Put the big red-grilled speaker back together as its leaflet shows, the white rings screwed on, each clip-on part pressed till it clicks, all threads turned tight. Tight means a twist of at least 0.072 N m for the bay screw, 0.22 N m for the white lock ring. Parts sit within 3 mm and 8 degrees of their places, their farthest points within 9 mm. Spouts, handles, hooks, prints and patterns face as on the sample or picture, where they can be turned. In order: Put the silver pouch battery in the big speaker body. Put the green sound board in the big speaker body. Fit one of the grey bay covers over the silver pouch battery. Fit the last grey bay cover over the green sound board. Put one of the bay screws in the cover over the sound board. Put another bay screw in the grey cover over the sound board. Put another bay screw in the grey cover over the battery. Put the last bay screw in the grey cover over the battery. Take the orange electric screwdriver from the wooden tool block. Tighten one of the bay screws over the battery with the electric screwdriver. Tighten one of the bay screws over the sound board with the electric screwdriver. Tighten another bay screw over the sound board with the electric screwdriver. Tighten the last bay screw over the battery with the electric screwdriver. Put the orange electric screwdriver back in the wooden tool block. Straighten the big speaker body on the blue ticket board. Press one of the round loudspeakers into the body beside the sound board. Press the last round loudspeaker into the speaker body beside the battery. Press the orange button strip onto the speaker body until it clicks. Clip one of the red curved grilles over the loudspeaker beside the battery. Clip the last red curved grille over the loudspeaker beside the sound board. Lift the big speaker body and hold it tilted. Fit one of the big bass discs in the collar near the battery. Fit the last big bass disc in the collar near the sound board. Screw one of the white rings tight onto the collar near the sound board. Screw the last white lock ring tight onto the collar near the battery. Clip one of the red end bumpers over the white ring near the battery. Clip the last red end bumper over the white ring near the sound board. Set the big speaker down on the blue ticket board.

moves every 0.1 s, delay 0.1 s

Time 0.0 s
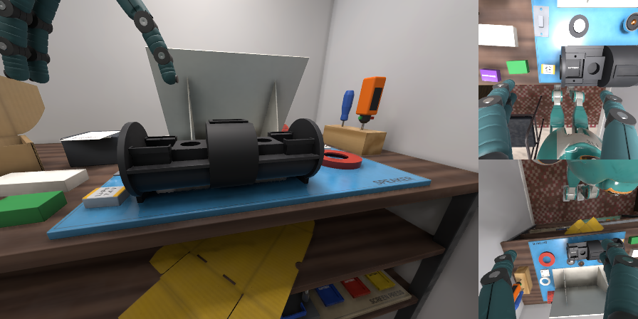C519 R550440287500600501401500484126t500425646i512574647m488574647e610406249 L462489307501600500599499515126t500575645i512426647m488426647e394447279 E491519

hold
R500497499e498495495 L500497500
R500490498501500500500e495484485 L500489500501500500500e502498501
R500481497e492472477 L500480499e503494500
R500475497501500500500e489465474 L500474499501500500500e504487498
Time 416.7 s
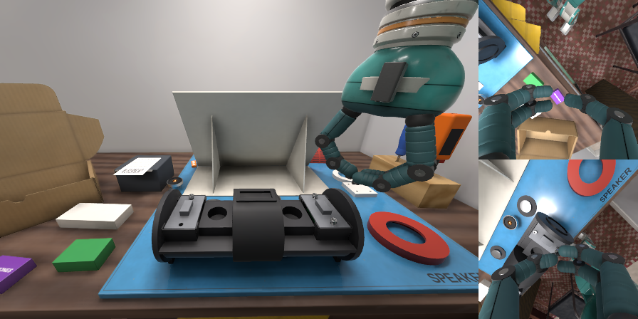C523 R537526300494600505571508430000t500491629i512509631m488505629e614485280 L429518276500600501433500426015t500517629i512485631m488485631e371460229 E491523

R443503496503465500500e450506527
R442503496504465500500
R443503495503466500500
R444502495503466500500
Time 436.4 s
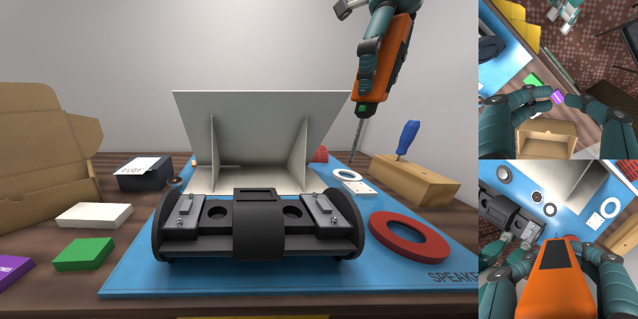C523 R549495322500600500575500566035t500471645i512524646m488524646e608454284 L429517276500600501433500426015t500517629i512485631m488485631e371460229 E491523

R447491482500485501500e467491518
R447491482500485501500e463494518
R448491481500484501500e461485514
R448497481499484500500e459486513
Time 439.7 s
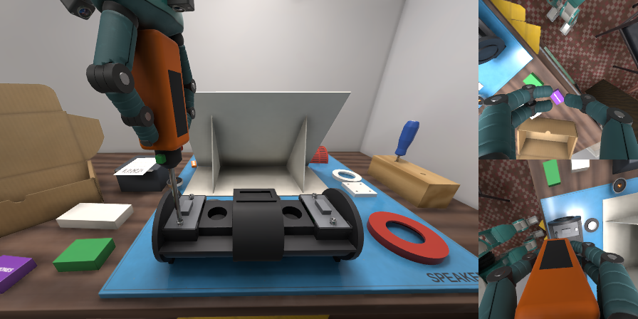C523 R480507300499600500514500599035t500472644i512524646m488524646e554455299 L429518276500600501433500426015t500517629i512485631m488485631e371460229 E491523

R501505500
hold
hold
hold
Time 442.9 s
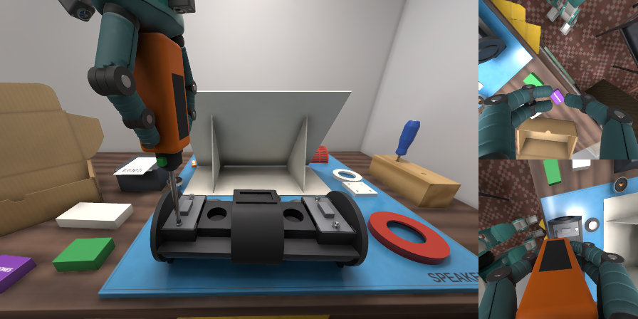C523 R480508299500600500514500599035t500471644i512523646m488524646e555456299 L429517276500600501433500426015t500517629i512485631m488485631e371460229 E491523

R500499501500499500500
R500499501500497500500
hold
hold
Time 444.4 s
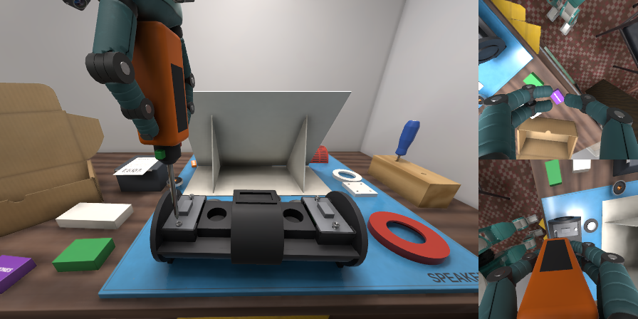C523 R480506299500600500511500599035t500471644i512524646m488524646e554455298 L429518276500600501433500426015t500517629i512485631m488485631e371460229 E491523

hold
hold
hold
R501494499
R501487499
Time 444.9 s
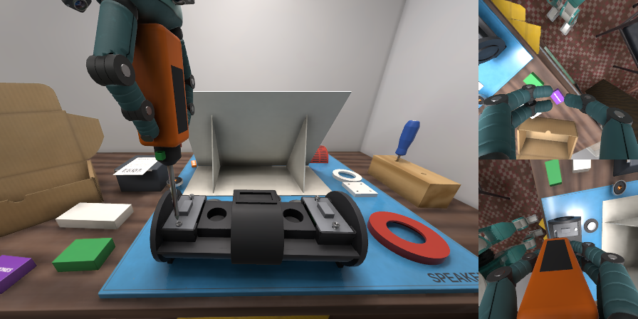C523 R480505299500600500511500599035t500471644i512524646m488524646e555454298 L429518276500600501433500426015t500517629i512485631m488485631e371460229 E491523

R501478500
R505473500
R522479499500501500500
R541488499500502500500
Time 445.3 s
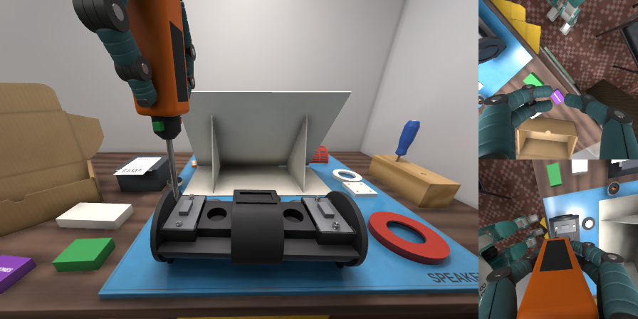C523 R484496299500600501511499599035t500472644i512524646m488524646e559450298 L429518276500600501433501426015t500517629i512485631m488485631e371460229 E491523

R552496499500503500500
R556499499500503500500
R556500498499503500500
R556500497499503499500
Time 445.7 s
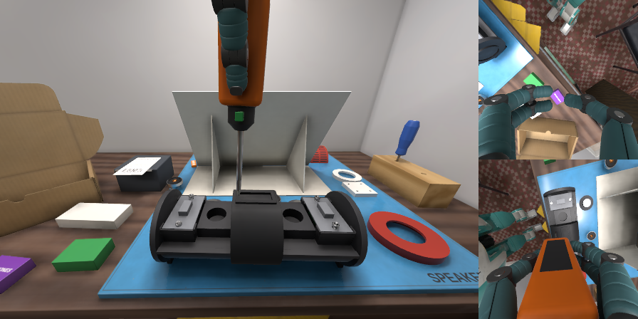C523 R508496298499600501516500599035t500471644i512524646m488524646e582451295 L429518276500600501433500426015t500517629i512485631m488485631e371460229 E491523

R555500498500503499500e553499481
R553501498500503500500e551499478
R543506498e541501479
R530513499499502499500
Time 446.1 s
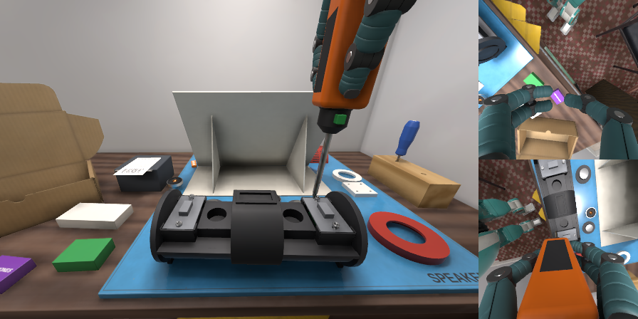C523 R531498297499600501520500598035t500472644i512524646m488524646e604451287 L429518276500600500433500426015t500517629i512485631m488485631e370460229 E491523

R515512500
R504512500
R500506500
hold
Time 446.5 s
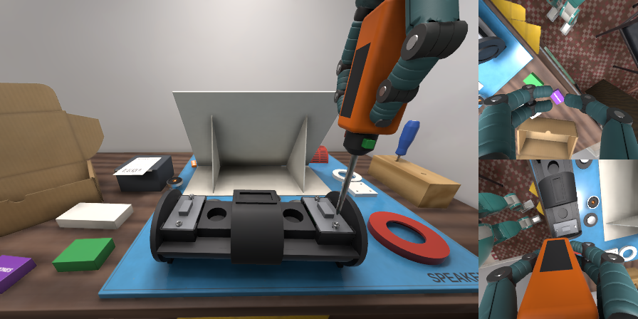C523 R535503297500600500521500598035t500472644i512524646m488524646e608454284 L429518276500600501433500426015t500517629i512485631m488485631e371460229 E491523

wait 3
R499498500
Rt500531488i500474490m500473490
R499498500
hold
hold
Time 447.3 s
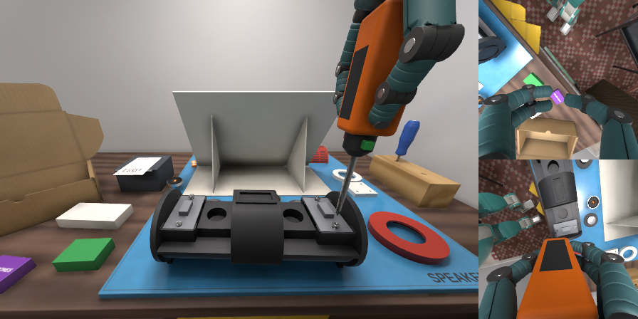C523 R534502297500600500521500598035t500471645i512524646m488524646e607454285 L429518276500600501433500426015t500517629i512485631m488485631e371460229 E491523

hold
R500501500
R500504500500500499500
R501506500
R501505500
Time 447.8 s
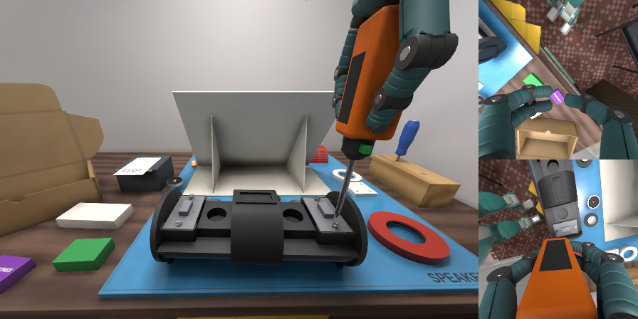C523 R534504297501600500521500598035t500471645i512524646m488524646e607454285 L429518276500600501433500426015t500517629i512485631m488485631e371460229 E491523

R500502500
hold
hold
hold
R500499502500500498500
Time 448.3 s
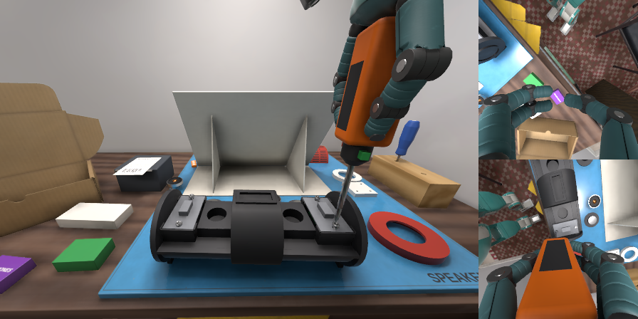C523 R535505297501600500521500598035t500471645i512524646m488524646e607455285 L429518276500600501433500426015t500517629i512485631m488485631e371460229 E491523

R501500503499500497500
hold
R500499501
hold
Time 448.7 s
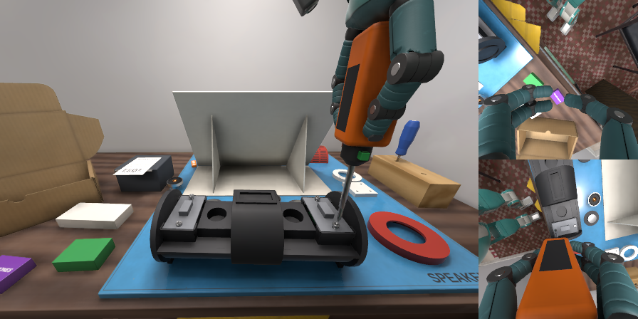C523 R535506298504600499521500598035t500471645i512524646m488524646e606455286 L429518276500600501433500426015t500517629i512485631m488485631e371460229 E491523

hold
hold
R500501500
R500504500
R500505499
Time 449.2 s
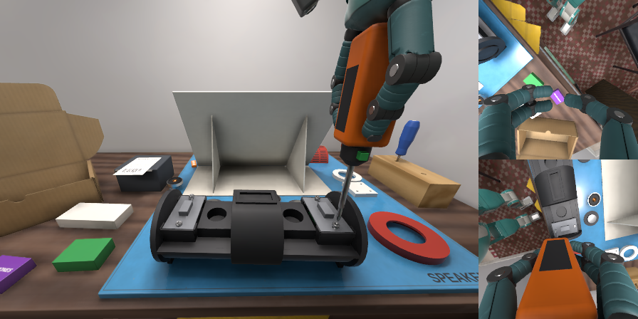C523 R535506298504600499521500598035t500471645i512524646m488524646e606455286 L429518276500600501433500426015t500517629i512485631m488485631e371460229 E491523

R501506499
R501506500
hold
R501505500
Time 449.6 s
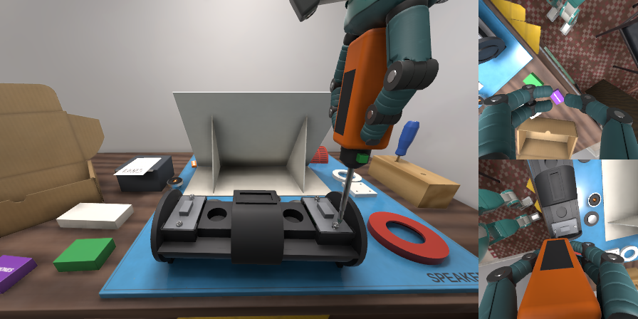C523 R535507298503600499521500598035t500471644i512524646m488524646e606456286 L429518276500600501433500426015t500517629i512485631m488485631e371460229 E491523

hold
hold
hold
R501504500
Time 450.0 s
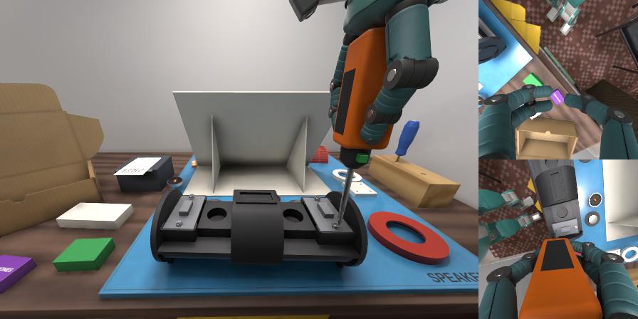C523 R535507298503600499521501598035t500471644i512524646m488524646e606456286 L429518276500600501433500426015t500517629i512485631m488485631e371460229 E491523

hold
hold
hold
hold
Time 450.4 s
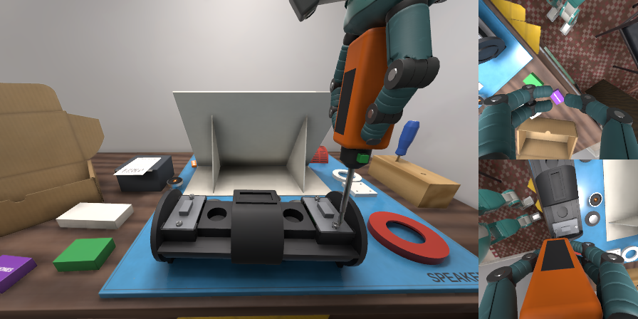C523 R535507298503600498521501598035t500471644i512524646m488524646e606456286 L429518276500600501433500426015t500517629i512485631m488485631e371460229 E491523

hold
R501505501501501499500
hold
hold
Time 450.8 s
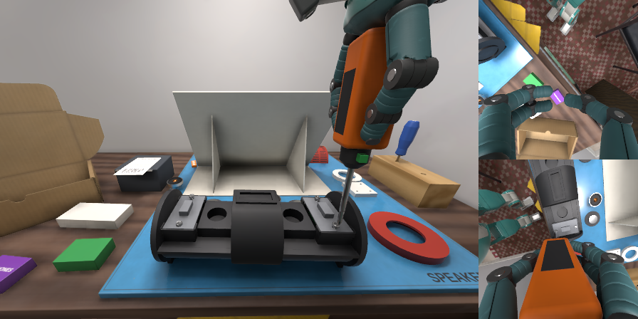C523 R535507298503600499522501598035t500471644i512524646m488524646e606456286 L429518276500600501433500426015t500517629i512485631m488485631e371460229 E491523

R502505500501500500500
hold
hold
hold
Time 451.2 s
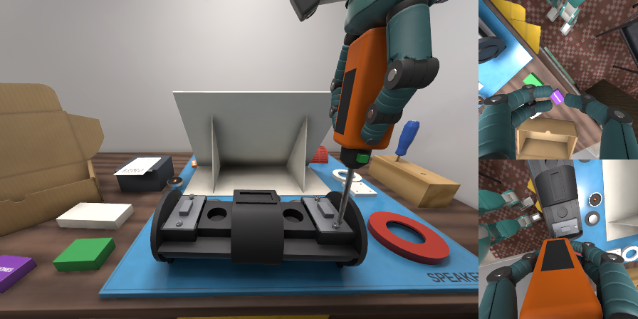C523 R535507298503600499522501598035t500471644i512524646m488524646e606456286 L429518276500600501433500426015t500517629i512485631m488485631e371460229 E491523

hold
hold
hold
R501505501
